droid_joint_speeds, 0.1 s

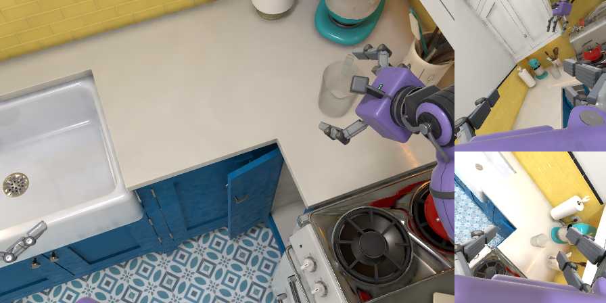R joints 85 133 -40 101 -52 75 -33, 425 -461 1467, 67 13 -73, 52 -79 33, 128. L joints 50 75 20 126 -63 52 -24, 433 117 1489, 42 -90 -8, -84 -36 -40, 128. Torso joints 509. Camera 67 -109 2206, 40 -14 -91, -34 -94 0

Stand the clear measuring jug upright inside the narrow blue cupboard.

[0.34, 0.32, -1.10, 0.53, 0.25, -1.23, -0.09, 0.00, -0.01, -0.01, 0.00, -0.01, 0.00, 0.01, -0.01, 0.00, 0.000]
